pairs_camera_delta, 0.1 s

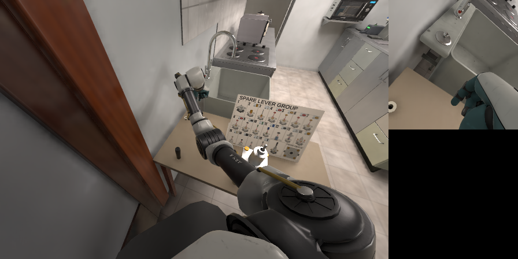R 22 -171 789, -6 70 71, 40 -64 66, 26, tips 15 18 124, 15 75 125, 6 43 74, -10 40 66, -22 39 60. Base. Head -29 46. Camera 670, 2 -67 -75

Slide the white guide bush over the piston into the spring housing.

position x=-1 y=+16 z=+19 rotation rx=-0.3 ry=+0.1 rz=+0.0 grip=-1 thumb thumb_x=+0 thumb_y=+0 thumb_z=+0 index index_x=+0 index_y=+0 index_z=+0 middle middle_x=+0 middle_y=+0 middle_z=+0 ring ring_x=+0 ring_y=+0 ring_z=+0 little little_x=+0 little_y=+0 little_z=+0
